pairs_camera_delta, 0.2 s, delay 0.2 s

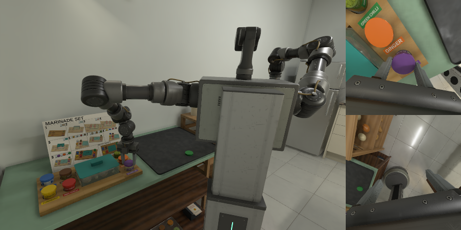R 677 -122 1194, -3 95 30, 98 9 -20, 110. L -250 268 982, -3 95 30, 98 8 -17, 55. Base. Camera 1402, 3 -95 -30

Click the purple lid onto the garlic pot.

R: position x=+0 y=+0 z=+0 | L: position x=+0 y=+7 z=+2 rotation rx=-0.3 ry=+8.8 rz=+2.7 grip=-11 | base forward=+0 left=+0 turn_left=+0.0
